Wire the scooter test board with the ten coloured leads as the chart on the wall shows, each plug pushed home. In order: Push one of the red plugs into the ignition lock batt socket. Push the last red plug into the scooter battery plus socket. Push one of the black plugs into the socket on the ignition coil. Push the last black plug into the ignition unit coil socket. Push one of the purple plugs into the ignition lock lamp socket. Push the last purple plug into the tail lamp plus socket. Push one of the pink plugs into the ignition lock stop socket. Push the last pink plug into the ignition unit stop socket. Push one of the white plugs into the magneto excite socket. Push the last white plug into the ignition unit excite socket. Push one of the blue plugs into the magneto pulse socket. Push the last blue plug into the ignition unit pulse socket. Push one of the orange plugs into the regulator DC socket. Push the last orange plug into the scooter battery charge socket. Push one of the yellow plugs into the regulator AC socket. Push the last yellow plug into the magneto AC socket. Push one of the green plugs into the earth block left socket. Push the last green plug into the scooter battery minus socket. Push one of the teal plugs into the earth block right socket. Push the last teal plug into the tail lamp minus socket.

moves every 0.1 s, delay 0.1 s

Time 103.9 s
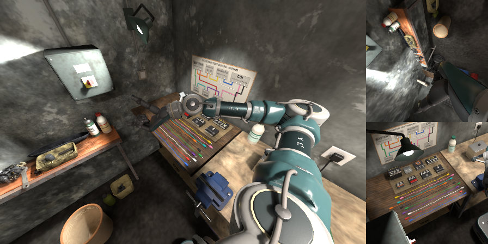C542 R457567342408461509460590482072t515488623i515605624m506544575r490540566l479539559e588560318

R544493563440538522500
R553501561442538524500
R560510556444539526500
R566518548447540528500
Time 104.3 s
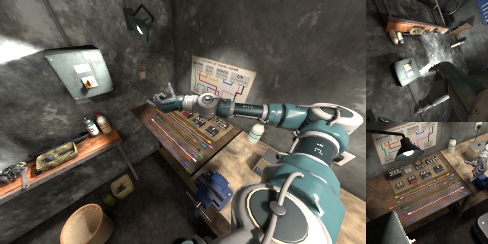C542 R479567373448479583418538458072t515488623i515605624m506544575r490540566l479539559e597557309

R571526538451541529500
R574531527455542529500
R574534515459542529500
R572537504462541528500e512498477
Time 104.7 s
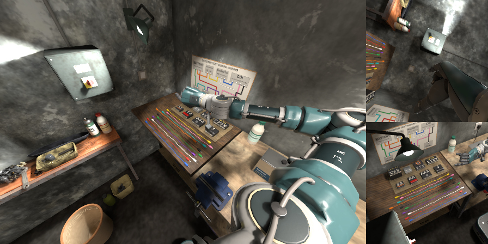C541 R517584389508542590404479519072t515488623i515605624m506544575r490540566l479539559e605554297

R567537494466540526500
R561535486470539523500
R554532480474537520500
R547529475477535518500
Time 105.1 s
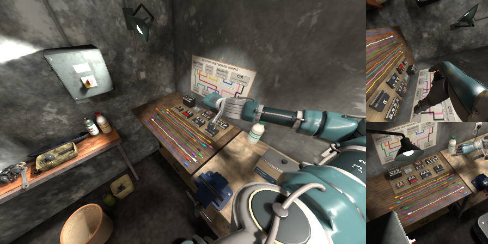C541 R542598384526579555437471572072t515488623i515605624m506544575r490540566l479539559e608552289

R540526473480532515500
R534522473482529513500
R527518474485525510500
R521513476488521508500e504501489
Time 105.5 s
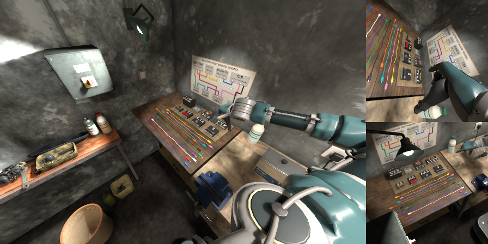C541 R560610370523596515486488598072t515488623i515605624m506544575r490540566l479539559e611550281

R516510480490517506500
R511507485493513504500
R507505489495508502500
R502502494497504501500
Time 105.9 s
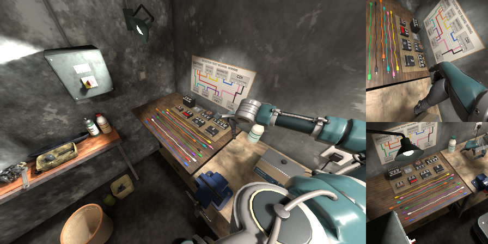C541 R565614363518598501506498600072t515488623i515605624m506544575r490540566l479539559e612551279

hold
hold
hold
hold
R498499499
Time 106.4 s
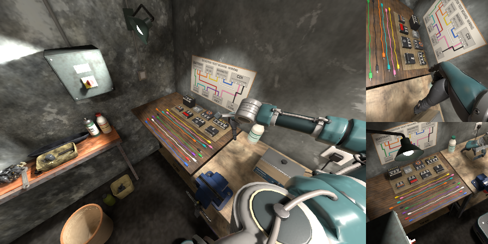C541 R566615363517598498508500600072t515488623i515605624m506544575r490540566l479539559e612551278

hold
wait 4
B501500499
B505502496
B511504492
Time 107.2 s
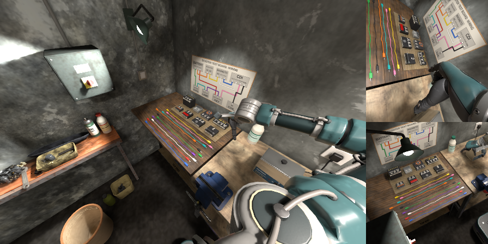C541 R565615363517598498508500600072t515488623i515605624m506544575r490540566l479539559e611551279

B517507488
B522509484
B527511480
B533513476
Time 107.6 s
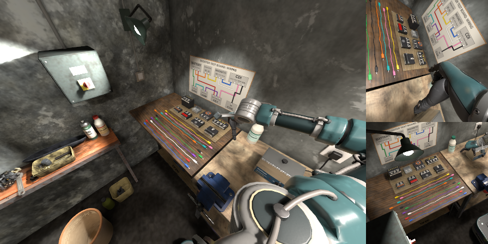C541 R565614363517598498508500600072t515488623i515605624m506544575r490540566l479539559e610551279

B538514472
B542516468
R498500500 B546517465
B550519463
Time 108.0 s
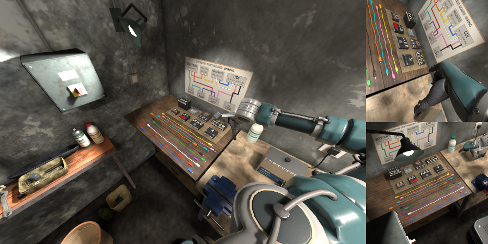C541 R565614363517598498508500600072t515488623i515605624m506544575r490540566l479539559e610551278

B553519461
B556520458
B559521456
B562523454
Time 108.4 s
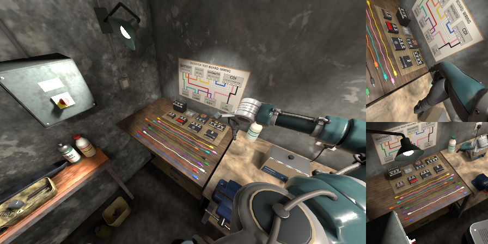C541 R565614363517598498508500600072t515488623i515605624m506544575r490540566l479539559e612551279

B563523454
B564523453
B564523452
B565523452
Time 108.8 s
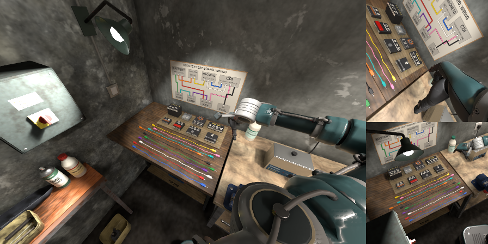C541 R565614363517598498508500600072t515488623i515605624m506544575r490540566l479539559e612551279

B564523452
B563523453
B562523454
B560522456
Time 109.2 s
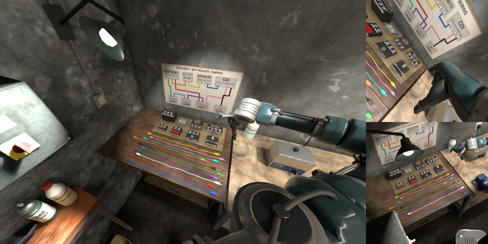C541 R565615363517598498508500600072t515488623i515605624m506544575r490540566l479539559e612551278

B557521457
B554519460
B551518462
B548517465
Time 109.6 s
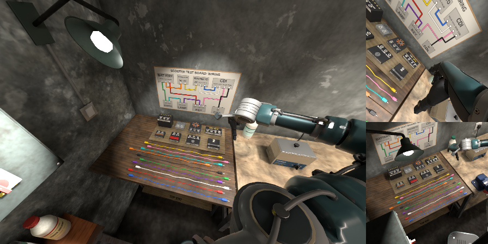C541 R566614363517598498508500600072t515488623i515605624m506544575r490540566l479539559e611551278

B543517467
B538515471
B534513475
B529511479
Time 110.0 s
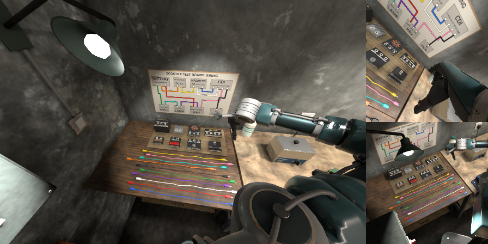C542 R566615362517598498508500600072t515488623i515605624m506544575r490540566l479539559e612551278

B524509482
B518507486
B512505491
B506503495
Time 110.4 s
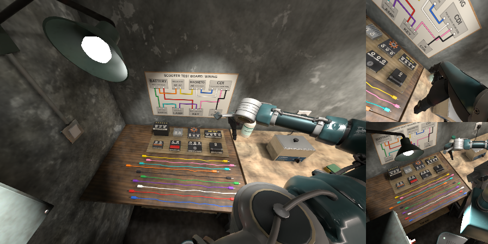C542 R566615362517598498508500600072t515488623i515605624m506544575r490540566l479539559e612551278

hold
hold
hold
hold
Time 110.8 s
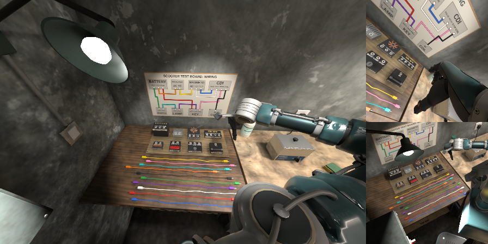C541 R565615363517598498508500600072t515488623i515605624m506544575r490540566l479539559e612551278

hold
hold
hold
hold
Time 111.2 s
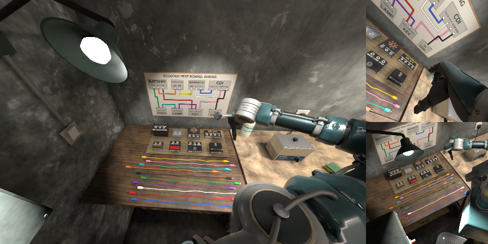C541 R565614363517598498508500600072t515488623i515605624m506544575r490540566l479539559e612551278

hold
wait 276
R499509491500500498500t500505502i500489502
R498519481500500496500t500511502i500483502
R498527473500500493500t500511501i500485501
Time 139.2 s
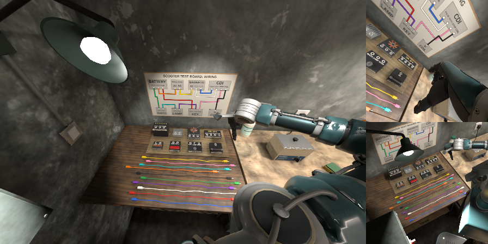C541 R565617360519598498508500600065t515491624i515598625m506544575r490540566l479539559e612550278

R497532469499500491500t500512500i500489500
R497536467499500489500t500509500i500489500
R497538465499500489500t500511500i500489500
R496538465499499489500t500511500i500489500
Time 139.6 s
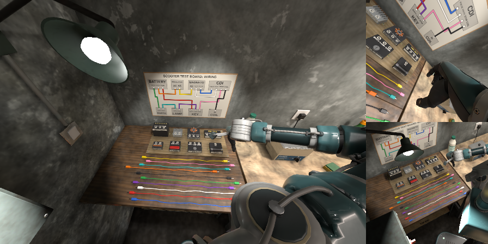C541 R565631347532595497507500600042t515505625i515581626m506544575r490540566l479539559e610549283

R496538465499499488500t500510500i500488500
R497538465499500488500t500509500i500487500
R497538465499500489500t500509500i500494500
R497538465499500489500t500510500i500494500
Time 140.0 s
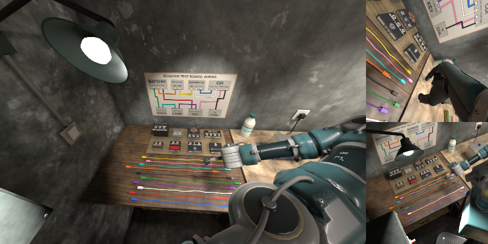C541 R565645334546589497507500600024t515517625i515568626m506544575r490540566l479539559e606552294

R497538464499500488500t500511500
R497537464499500488500t500505499i501492498m500500499
R497535463499500488500t501517495i503482494m500500497r500500497l500500498
R498531464499500489500t500501500i500500499m501500500r500500499l500500501
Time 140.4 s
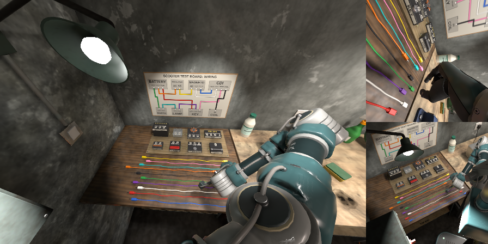C541 R564663317562579496506500600007t515529624i516559625m506544574r490540566l479539559e588571317

R498526466499500491500t500508498i500496499m500500499r500500499l500500499
R498520471499500493500t499495502i498510503m500500502r500500501l500500501
R498515476500500495500r500500501
R499508486m500500501
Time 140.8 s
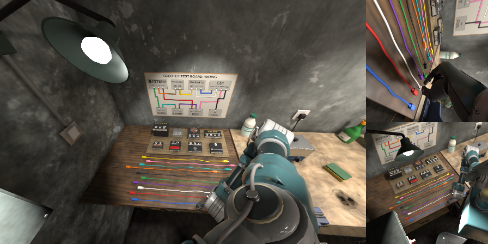C541 R564672305570571496506500600000t515535623i516556624m506544573r490540565l479539559e578584321

hold
R500500499
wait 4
R501500498
hold
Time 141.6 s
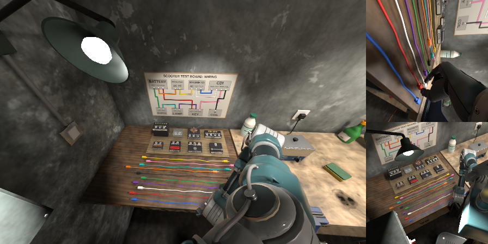C541 R564674302572570496506500600007t515531624i515562625m506544574r490540566l479539559e575588322

hold
hold
R505504500500500499500
R509508500500501499500
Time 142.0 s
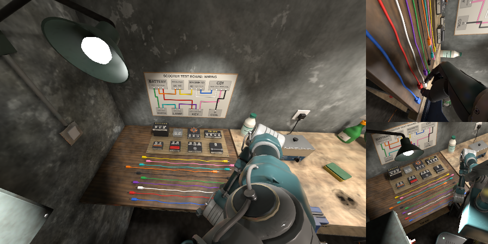C541 R564674302572570496506500600007t515531624i515562625m506544574r490540566l479539559e575588322

R508511500
R504510500
R501507499i500501500
Rt501501500
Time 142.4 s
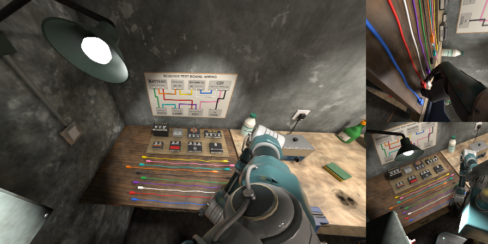C541 R568678302573569496507499600007t514531624i515561625m506544574r490540566l479539559e576589321

R500505499
Rt502500500
R500504500i500501501
R497500500i500502501
R495497500t503501500
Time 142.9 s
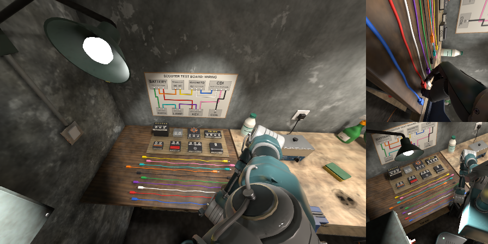C541 R568678303573569496507499600007t514531624i515561625m506544574r490540566l479539559e576589322

R495497500
hold
R499498498t499500500
Ri500499500
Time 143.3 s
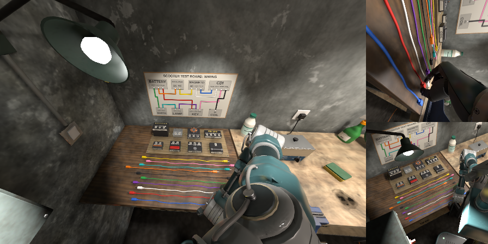C541 R566677302572569495507500600007t516531624i515563626m506544574r490540566l479539559e575589321

hold
Rt499503500i500496500
Rt500505500i501493500
Rt500505500i501493500
Rt500503500i501494500
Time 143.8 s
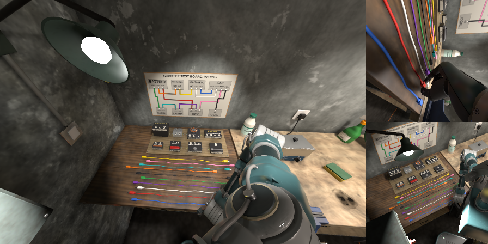C541 R566677302572569495507500600002t515534625i516559626m506544574r490540566l479539559e575589321

Rt501512496i502486495m500500499r500500499l500500499
Rt503524490i505475488m500500497r500500497l500500497
Rt504533483i506468481l501500497
Rm500500497r500500497
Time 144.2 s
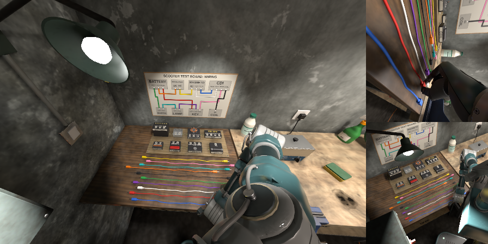C541 R566677302572569495507500600000t515535624i516556626m506544572r490540564l479539558e575589321

Rt504533484i507467482m500500497r500500497l501501498
Rm500500497l501501498
R499498499t505532485m500500497r500500497l500500498
R499490500500499502500m500500497l500500498
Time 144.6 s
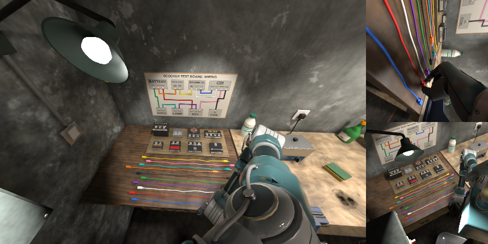C541 R566677302572569495507500600000t514537624i516557626m507544569r490540561l479540555e576589321

R498479503500499505500m500500497r500501497l500500498
R496470508500498510500
R494466515501496516500m500500497l500501498
R491468522501495518500r499501499
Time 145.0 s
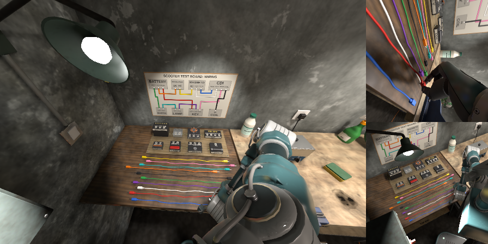C541 R565668305564576497504501600000t515537624i516557626m507544566r491541558l479540553e587575317

R488474528501495519500
R486481533501495519500m500501499r500501499l500501499
R485485536500495519500
R484488537499495519500
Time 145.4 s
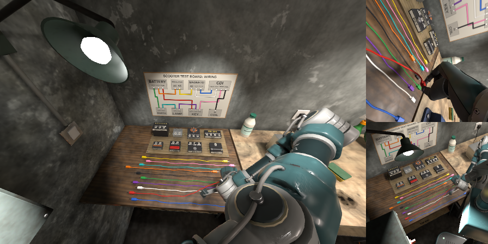C541 R560659316545590501498500600000t515537624i516557626m507544563r490542557l478541551e598560307

R484489537499496520500r499501499
R484489537499496520500
R484490537499496519500
R485492537499495519500
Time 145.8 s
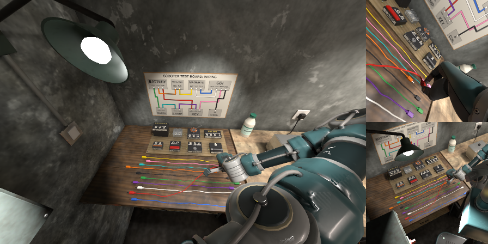C541 R551654334514599501491500600000t515537624i516557626m507545563r490543556l478542551e606549293

R484494538499495519500
R484496539498496519500
R484499539497496519500
R484500538497496519500
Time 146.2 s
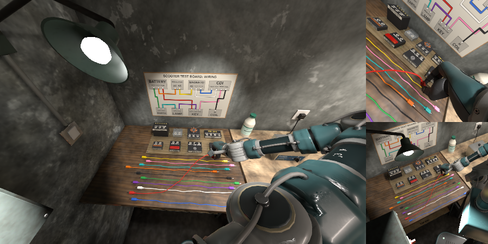C541 R544652351487599498484500599000t514537624i516557626m507545563r490543556l478542551e606549294

R484500537497495519500
R486499532498496516500
R488498527498497513500
R489498524498497512500
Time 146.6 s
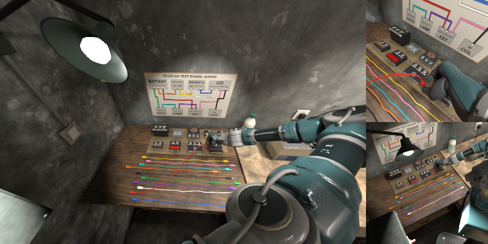C542 R538652364465593493479499598000t514537624i516557626m507545563r490543556l478542551e603552300

R488500525498497512500
R488501526498497512500
R488502526497497513500
R487506529496497515500
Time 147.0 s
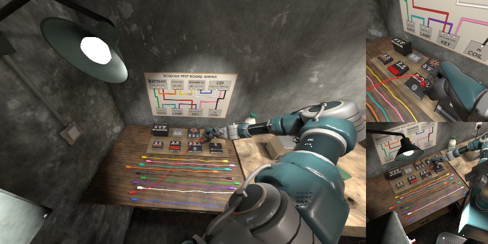C542 R532653375449585488475499597000t514537624i516557626m507545563r490543556l478542551e597555308

R487512531496497516500
R489519524497498511500
R492521515
R495514506t506531485
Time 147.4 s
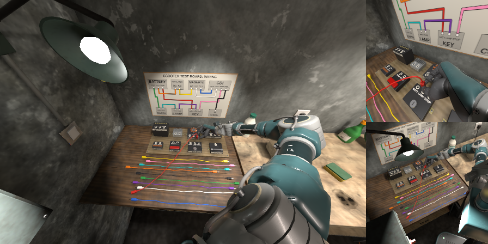C542 R526659387434572480471499596000t514537624i516557626m507545563r490543556l478542551e589575314

hold
hold
R501499498
hold
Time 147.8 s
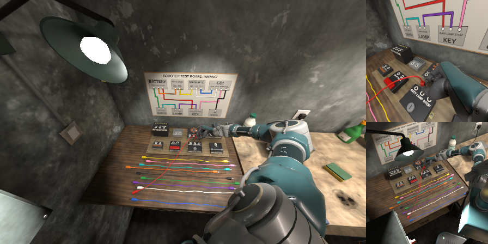C542 R526661389434572481471499596000t515537624i516557626m507545563r490543556l478542551e588576315

hold
hold
R487500495
R477502493499500500500
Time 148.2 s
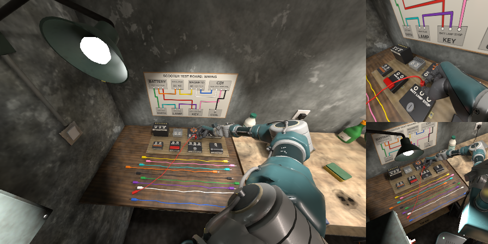C542 R524662388434573481471498596000t515537624i516557626m507545563r490543556l478542551e588577315

R477506493498500501500
R484508495498500501500
R492508497
R498506498
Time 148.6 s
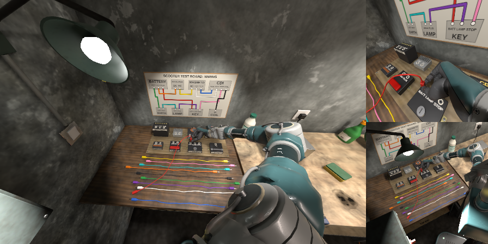C542 R517665387433571479471501596000t515537624i516557626m507545563r490543556l478542551e586580316

R500506498
R500506498
R500505498
hold
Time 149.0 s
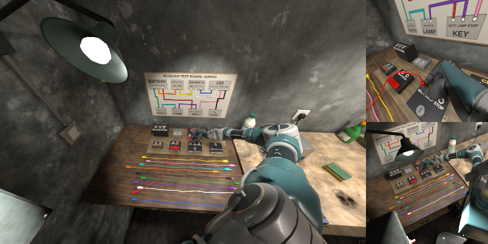C541 R517667387433571479471501596000t517537624i516557626m507545563r490543556l478542551e585582316

hold
hold
R498505497
R498508496
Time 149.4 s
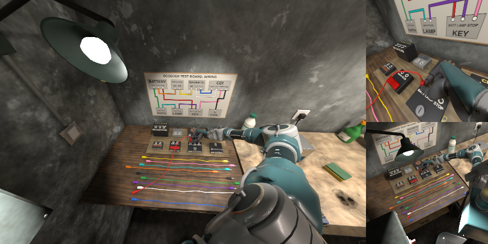C541 R517667387433571480471500596000t517537624i516557626m507545563r490543556l478542551e585582316

R498510495
R497512494
R496514493
R496516492
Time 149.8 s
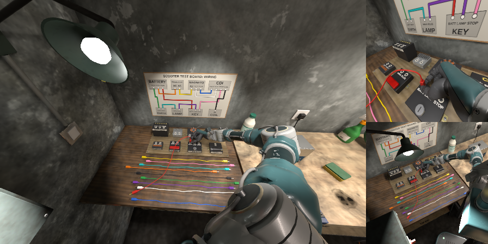C541 R517669388432571480472500596000t519537624i516557626m507545563r490543556l478542551e584584317

R496516493
hold
hold
R498506496499500499500t500525490i504474488
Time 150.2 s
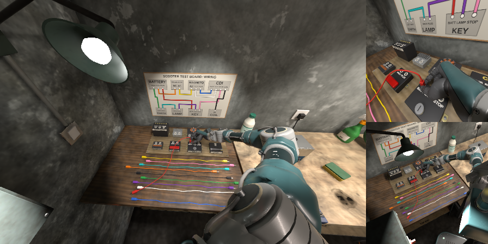C541 R517670388432571481472499596000t519536624i516556626m507545563r490543556l478542551e583585317

R501498499500500500500t500509497i501491497
R507489501t500499500i499500500
R511478501t500499500i499501500
R510463499t501499500i500501500
